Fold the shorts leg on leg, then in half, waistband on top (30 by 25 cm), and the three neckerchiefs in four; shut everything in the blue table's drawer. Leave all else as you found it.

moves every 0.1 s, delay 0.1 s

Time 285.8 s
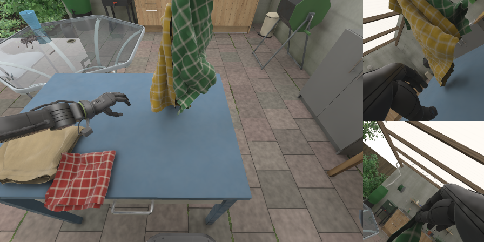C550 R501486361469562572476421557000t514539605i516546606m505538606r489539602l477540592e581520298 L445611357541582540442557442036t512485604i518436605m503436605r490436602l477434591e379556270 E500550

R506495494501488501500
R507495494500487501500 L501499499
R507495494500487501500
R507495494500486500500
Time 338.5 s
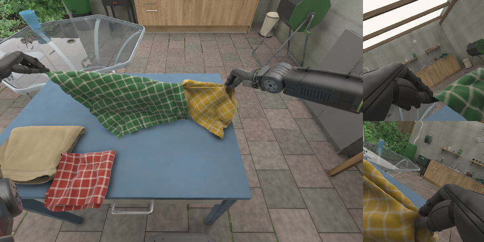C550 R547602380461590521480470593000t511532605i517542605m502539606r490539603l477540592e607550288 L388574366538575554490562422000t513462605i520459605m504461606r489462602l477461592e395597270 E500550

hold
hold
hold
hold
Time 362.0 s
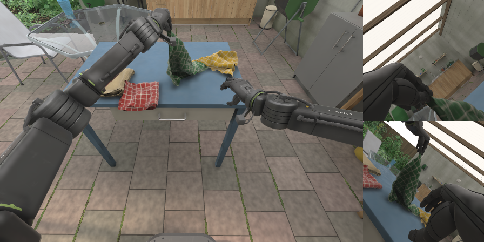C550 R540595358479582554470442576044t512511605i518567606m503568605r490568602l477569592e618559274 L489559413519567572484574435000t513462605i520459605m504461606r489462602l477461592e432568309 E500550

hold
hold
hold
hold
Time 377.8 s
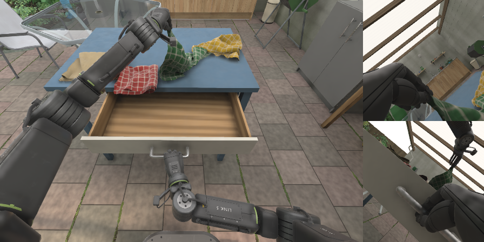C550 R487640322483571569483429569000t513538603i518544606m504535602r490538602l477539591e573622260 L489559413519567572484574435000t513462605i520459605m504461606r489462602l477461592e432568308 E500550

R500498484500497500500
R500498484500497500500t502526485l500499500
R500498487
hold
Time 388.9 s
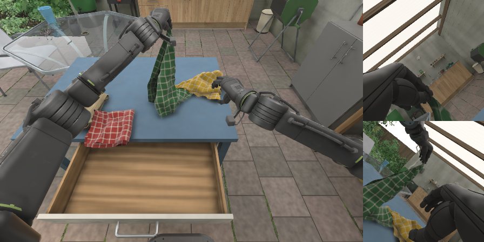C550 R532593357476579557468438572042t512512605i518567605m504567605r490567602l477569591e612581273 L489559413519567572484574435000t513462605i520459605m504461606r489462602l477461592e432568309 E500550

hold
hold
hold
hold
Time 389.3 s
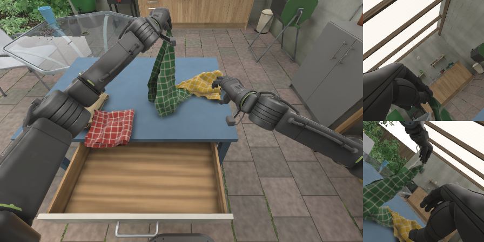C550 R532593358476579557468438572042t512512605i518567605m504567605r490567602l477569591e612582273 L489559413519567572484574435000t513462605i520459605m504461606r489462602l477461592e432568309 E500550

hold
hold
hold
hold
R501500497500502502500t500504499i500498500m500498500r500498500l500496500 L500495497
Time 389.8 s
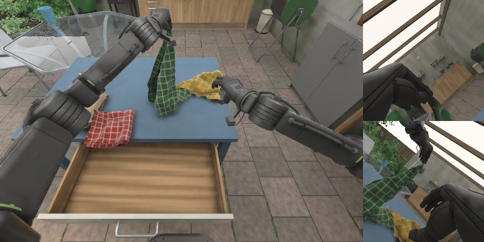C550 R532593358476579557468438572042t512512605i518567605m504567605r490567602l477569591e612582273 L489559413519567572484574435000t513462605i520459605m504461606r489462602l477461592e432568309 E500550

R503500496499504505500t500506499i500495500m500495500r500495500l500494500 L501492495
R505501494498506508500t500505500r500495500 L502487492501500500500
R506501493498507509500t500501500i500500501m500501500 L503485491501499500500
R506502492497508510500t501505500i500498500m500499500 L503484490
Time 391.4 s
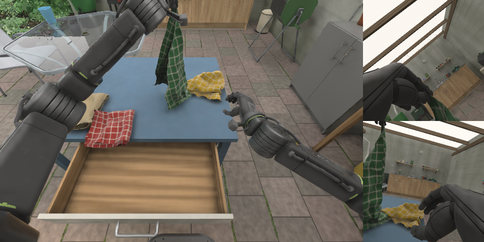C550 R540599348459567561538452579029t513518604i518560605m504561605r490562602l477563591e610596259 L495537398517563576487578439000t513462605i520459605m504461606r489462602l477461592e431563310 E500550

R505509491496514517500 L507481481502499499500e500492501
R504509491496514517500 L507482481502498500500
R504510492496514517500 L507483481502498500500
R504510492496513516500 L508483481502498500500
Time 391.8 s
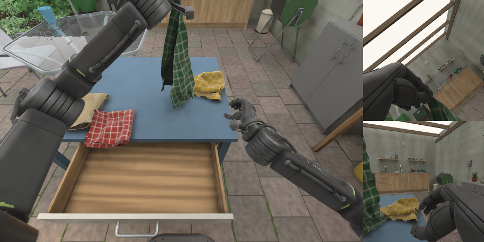C550 R542602345456562565559465573029t513518604i518560605m504561605r490562602l477563591e607602256 L498531392515561578488579440000t513462605i520459605m504461606r489462602l477461592e431560310 E500550

R503511493496512516500 L508484481502498500500
R503510493496512515500e488514493 L507486482501498500500
R502510493496511514500e488513494 L507487482501498500500
R502510494496511513500e488512494 L506488483501498500500
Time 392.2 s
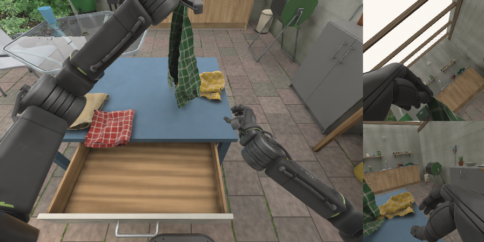C550 R543605343454557568573480565029t513518604i518560605m504561605r490562602l477563591e603608253 L501526387514559579490580441000t513462605i520459605m504461606r489462602l477461592e433559311 E500550

R502510494497510513500e487512494 L507489483502498500500
R501509495497510512500 L506490484
R501508495497509511500 L506491485501498499500
R500507496498508509500 L504492487
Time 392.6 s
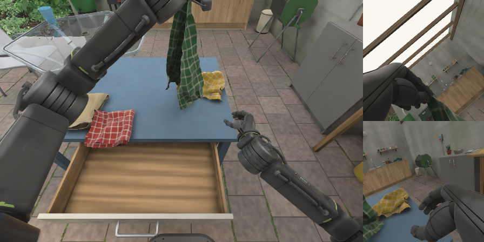C550 R544608342454553571582494557029t513518604i518560605m504561605r490562602l477563591e599612251 L503523382512558580491581443000t513462605i520459605m504461606r489462602l477461592e435557311 E500550

R500506496498506508500e486512493 L504493489
R500504497499504505500 L502495492501499500500
R500502498
hold
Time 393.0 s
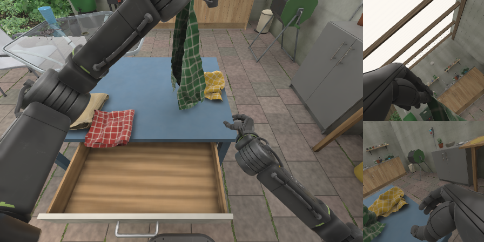C550 R544610341454551573585501552029t513518604i518560605m504561605r490562602l477563591e596615249 L504521379512558581492582443000t513462605i520458605m504461606r489462602l477461592e436557311 E500550

hold
hold
hold
hold
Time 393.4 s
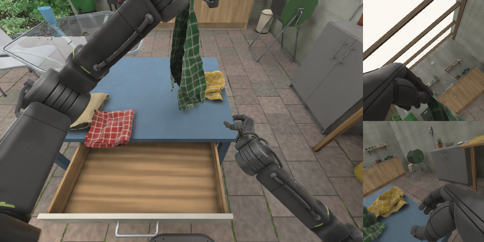C550 R544610341455551573585501552029t513518604i518560605m504561605r490562602l477563591e595615248 L504521379511557581492582443000t513462605i520458605m504461606r489462602l477461592e436557311 E500550

hold
hold
hold
hold
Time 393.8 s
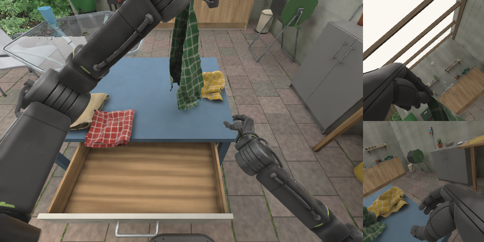C550 R544610341455551573585501552029t513518604i518560605m504561605r490562602l477563591e595615248 L504521379511557581492582443000t513462605i520458605m504461606r489462602l477461592e436557311 E500550

hold
hold
hold
hold
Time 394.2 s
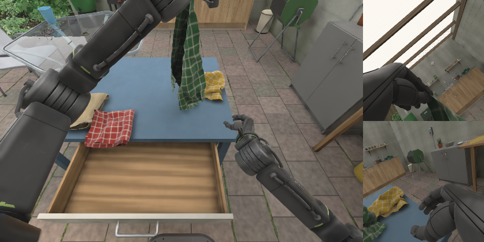C550 R544610341455551573585501552029t513518604i518560605m504561605r490562602l477563591e595615248 L504521379511557581492582443000t513462605i520458605m504461606r489462602l477461592e436557311 E500550

hold
hold
hold
hold
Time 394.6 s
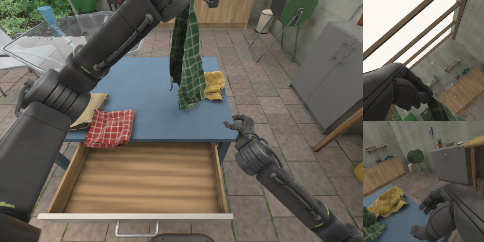C550 R544610341455551573585501552029t513518604i518560605m504561605r490562602l477563591e595615248 L504521379511557581492582443000t513462605i520458605m504461606r489462602l477461592e436557311 E500550

hold
hold
hold
hold
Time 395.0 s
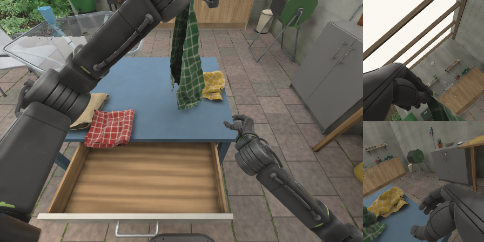C550 R544610341455551573585501552029t513518604i518560605m504561605r490562602l477563591e595615248 L504521379511557581492582443000t513462605i520458605m504461606r489462602l477461592e436557311 E500550

hold
R497499502500497501500t500496500i500504500m500504500r500503500l500504500
R495498506501494502500
R494496510502490503500r500503500
R493496512502487503500
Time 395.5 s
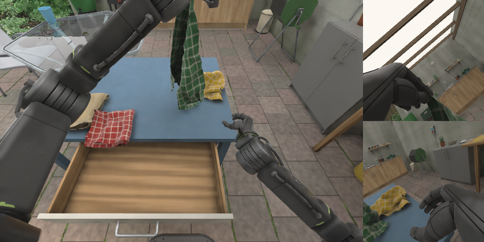C550 R543610343450549571582502557036t513515604i518564605m504564605r490564602l477567591e597614249 L504521379511557581492582443000t513462605i520458605m504461606r489462602l477461592e436557311 E500550

R492495514503485503500
R491495516503484503500
R490495518503482504500
R489494519503481504500
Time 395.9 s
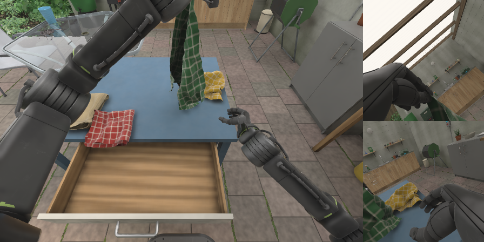C550 R540609348436545562571503571037t513515604i518564605m504565605r490565602l477567591e601610252 L504521379511557581492582443000t513462605i520458605m504461606r489462602l477461592e436557311 E500550

R488494519503480505500e515480517
R488494520504480505500e514478519
R489494520504480505500
R489494520504480504500
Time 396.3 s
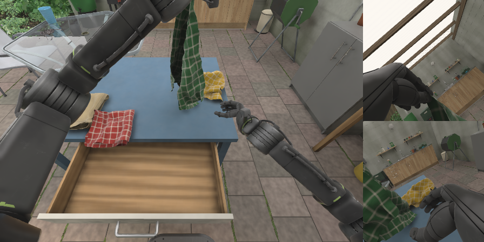C550 R535607355421539547553503585037t513515604i518564605m504565605r490565602l477567591e605603257 L504521379511557581492582443000t513462605i520458605m504461606r489462602l477461592e436557311 E500550

R489494519503481504500
R489494518503482504500
R490494517503483504500
R491495516503485504500
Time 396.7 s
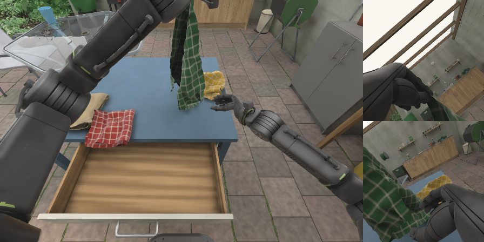C550 R531605361411534531533502594037t513515604i518564605m504565605r490565602l477567591e608595266 L504521379511557581492582443000t513462605i520458605m504461606r489462602l477461592e436557311 E500550

R491496513502487503500
R494496511502489502500
R497496507
R500497504
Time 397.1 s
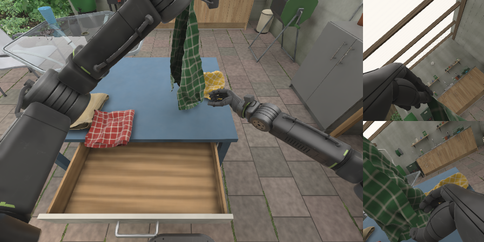C550 R529604365407530519520501598037t513515604i518564605m504565605r490565602l477567591e610585274 L504521379511557581492582443000t513462605i520458605m504461606r489462602l477461592e436557311 E500550

hold
hold
hold
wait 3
R498499498
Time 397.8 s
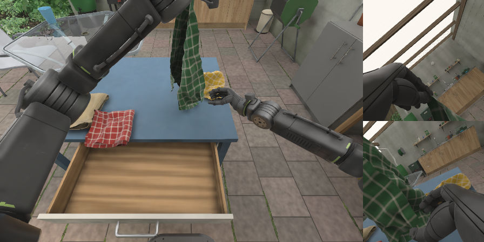C550 R529604365407530518520501598037t513515604i518564605m504565605r490565602l477567591e610583275 L504521379511557581492582443000t513462605i520458605m504461606r489462602l477461592e436557311 E500550

hold
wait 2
R496501502
R493503504
R490505506
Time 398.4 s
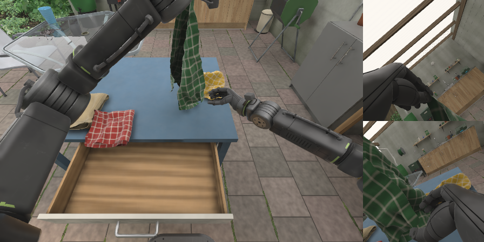C550 R528604366406530518519501598037t513515604i518564605m504565605r490565602l477567591e609584275 L504521379511557581492582443000t513462605i520458605m504461606r489462602l477461592e436557311 E500550

R488506506
R485506504
R485505501
R484504498
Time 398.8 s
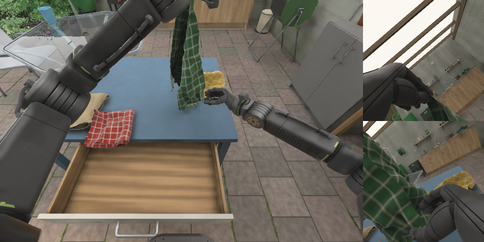C550 R524607368406530518519500598037t513515604i518564605m504565605r490565602l477567591e606587277 L504521379511557581492582443000t513462605i520458605m504461606r489462602l477461592e436557311 E500550

R486503498
hold
R495500498
hold
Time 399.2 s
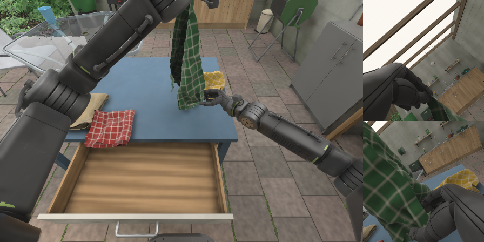C550 R521608367407530518519500598037t513515604i518564605m504565605r490565602l477567591e603590278 L504521379511557581492582443000t513462605i520458605m504461606r489462602l477461592e436557311 E500550

hold
hold
R499499499t500503500i500498500m500498500r500497500l500496500
Rt500505500i500495500m500495500r500495500l500494500
Rt500505500r500495500l500494500
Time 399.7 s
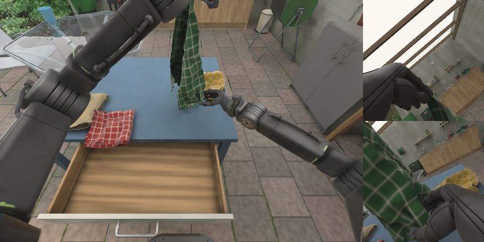C550 R521608367407530518520501598033t513517604i518562605m504562605r490562602l477563591e603591277 L504521379511557581492582443000t513462605i520458605m504461606r489462602l477461592e436557311 E500550

Rt500504500i500496500m500495500r500494500l500494500
Rt500503500i500496500m500495500r500495500l500495500
Rt500503500i500496500m500495500r500494500l500495500
Rt500503500i500496500m500495500r500494500l500495500
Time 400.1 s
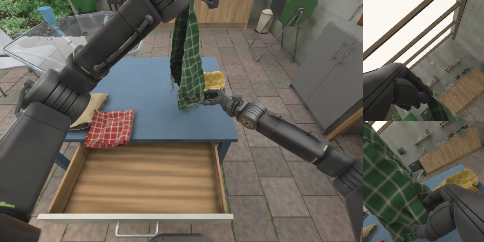C550 R521608367407530518520501598022t513521604i518557605m504556605r490556602l477556591e603591277 L504521379511557581492582443000t513462605i520458605m504461606r489462602l477461592e436557311 E500550

Rt500504500i500496500m500495500r500494500l500495500
Rt500504500i500496500m500495500r500494500l500496500
Rt500504500i500495500m500495500r500494500l500496500
Rt500504500i500495500m500495500r500494500l500496500
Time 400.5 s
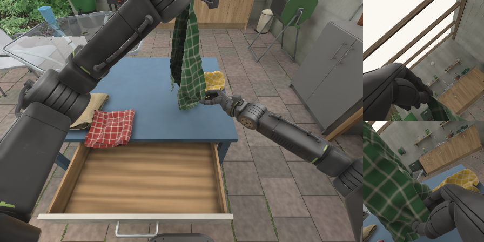C550 R521608367407530518520501598012t513526604i518552605m504550605r489548603l476551591e603591277 L504521379511557581492582443000t513462605i520458605m504461606r489462602l477461592e436557311 E500550

Rt500504500i500495500m500495500r500494500l500496500
Rt500504500i500495500m500495500r500494500l500495500
Rt500504500i500495500m500495500r500494499l501495500
Rt500504500i500495500m500495500l501495500
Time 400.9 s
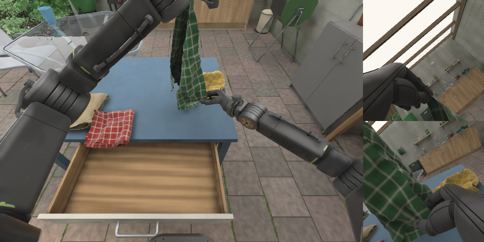C550 R521608367407530518520501598002t513530604i518546606m504544605r489540602l476545592e603591277 L504521379511557581492582443000t513462605i520458605m504461606r489462602l477461592e436557311 E500550

Rt500505500i500494499m500495500l500495500
Rt500505500i500494499m500495500r500499500
Rt500507499i500494498l500498500
Rt500508498i499495499m500496498
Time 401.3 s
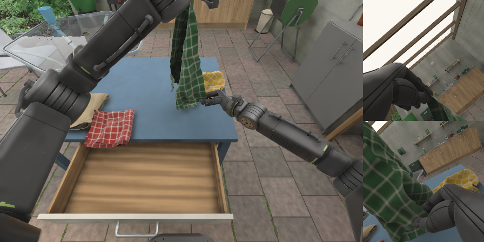C550 R521608367407530518520501598000t513530606i519543606m503541607r489538602l476540592e603591277 L504521379511557581492582443000t513462605i520458605m504461606r489462602l477461592e436557311 E500550

Rt501516495i498493497m500494496
Rt502522492i498490496m501493496
Rm501493496
hold
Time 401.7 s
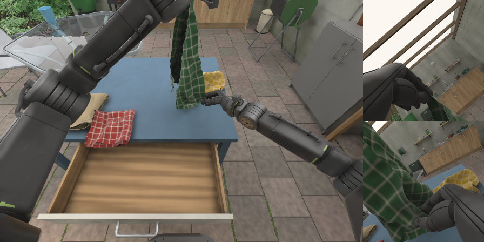C550 R521608367407530518520501598000t512531606i518543606m503541607r489538602l477540592e603591277 L504521379511557581492582443000t513462605i520458605m504461606r489462602l477461592e436557311 E500550

hold
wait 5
R503496498502501498500 L496499498
R508493498504501496500 L493499497
R512490497505502494500 L490498497501501500500
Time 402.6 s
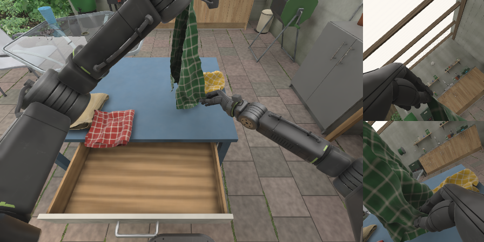C550 R521607367407531519520499598000t512531606i518543606m502541607r489538602l477540592e604591277 L504521379511557581492582443000t513462605i520458605m504461606r489462602l477461592e435557311 E500550

R514488497506502493500 L488498496
R516485497507503492500 L486498497
R517483498508503491500 L485498496
R517481498509503490500 L484498496501500499500
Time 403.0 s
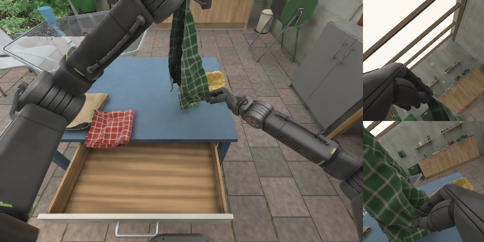C550 R527603367410537524522491597000t512531606i518543606m502541607r489538602l477540592e607590274 L500521378512557581491582444000t513462605i520459605m504461606r489462602l477461592e432558310 E500550

R518479498509503489500 L483498495
R518476497510503489500 L482498495502501500500
R519474497510504488500 L481497495
R518471498511504488500 L480497495502501500500e480502494
